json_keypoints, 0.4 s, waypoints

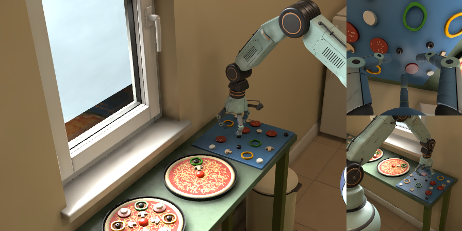R 520 -151 55, 4 2 -100, 36 93 3, 57, tips 0 -37 138, 31 18 138, -32 18 138. Base. Camera -81 1436 1097, 42 -76 -50, -89 -46 -5
{"arm": {"points": [514.6, -153.0, 174.9, 505.9, -186.6, 53.7, 534.0, -114.8, 56.3], "thumb": [0.0, -36.8, 138.4], "index": [31.5, 17.9, 138.3], "middle": [-31.9, 18.1, 138.1]}, "base": [0.0, 0.0, 0.000]}

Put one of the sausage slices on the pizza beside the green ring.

{"arm": {"points": [480.3, -268.4, 164.8, 485.9, -306.7, 44.8, 477.1, -229.8, 44.8], "thumb": [0.0, -37.1, 138.3], "index": [31.6, 18.1, 138.4], "middle": [-32.1, 18.1, 138.0]}, "base": [0.0, -0.2, 0.000]}
